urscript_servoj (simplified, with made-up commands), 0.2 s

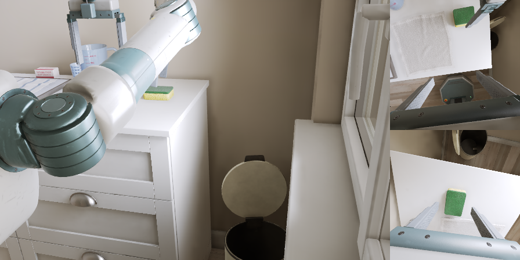R joints 106 12 -110 42 -58 87 -65, 800 -127 920, 0 19 -98, -100 -4 -1, 98. L joints 118 8 -91 82 -63 97 -105, 571 -45 1038, 0 0 -100, 0 -100 0, 128. Torso joints 530. Camera -414 -595 1292, 88 25 -40, 26 -97 -4
right: servoj([1.8578, 0.2159, -1.9117, 0.7278, -1.0090, 1.5110, -1.1416])
right: rq_move(60)
left: servoj([2.0537, 0.1435, -1.5834, 1.4239, -1.1071, 1.6927, -1.8345])
left: rq_move(0)
set_torso([0.530])

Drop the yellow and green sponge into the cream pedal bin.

right: servoj([1.8213, 0.2304, -1.9212, 0.7878, -1.0322, 1.4442, -1.1066])
